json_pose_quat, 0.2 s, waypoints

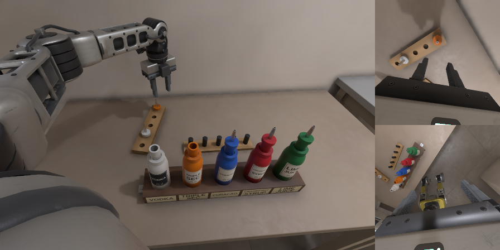R 371 -159 1303, 0 0 -100, 0 -100 0, 110. L 514 466 916, 0 0 -100, 96 -27 0, 46. Base. Head 36 45. Camera 105 48 1307, 57 42 -71, 59 -81 0
{"right": {"position": [0.371, -0.159, 1.303], "rotation": [0.000, -1.000, 0.000, 0.000], "gripper": 0.110}, "left": {"position": [0.514, 0.466, 0.916], "rotation": [0.001, 0.797, 0.604, -0.002], "gripper": 0.046}, "base": [0.000, 0.000, 0.000], "head": [0.630, 0.785]}

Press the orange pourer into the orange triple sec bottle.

{"right": {"position": [0.371, -0.159, 1.302]}, "left": {"position": [0.516, 0.503, 0.881], "rotation": [0.000, 0.792, 0.611, -0.002]}, "head": [0.627, 0.784]}
